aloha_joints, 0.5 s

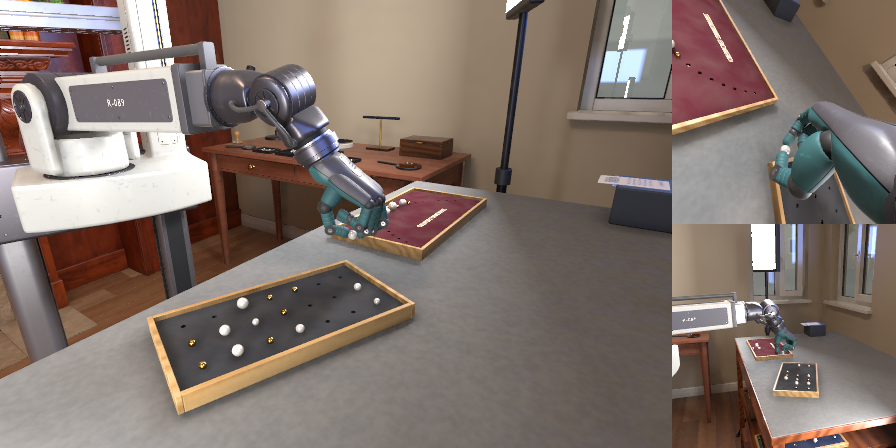R joints -25 92 18 13 -64 -25, 548 288 49, -7 -8 -99, 67 73 -11, 0, tips 17 34 104, 19 58 104, 7 33 78, -8 30 70, -17 31 63. Torso joints 601. Camera 998 -50 282, -77 53 -34, 57 82 -2
[-0.437, 1.608, 0.018, 0.225, -1.116, -0.441, 0.00, 0.017, 0.034, 0.104, 0.019, 0.058, 0.104, 0.007, 0.033, 0.078, -0.008, 0.030, 0.070, -0.017, 0.031, 0.063, 0.601]

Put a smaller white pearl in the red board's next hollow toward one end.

[-0.645, 1.610, 0.015, 0.175, -1.101, -0.328, 0.00, 0.017, 0.035, 0.103, 0.020, 0.055, 0.102, 0.007, 0.033, 0.079, -0.009, 0.029, 0.070, -0.017, 0.031, 0.064, 0.601]
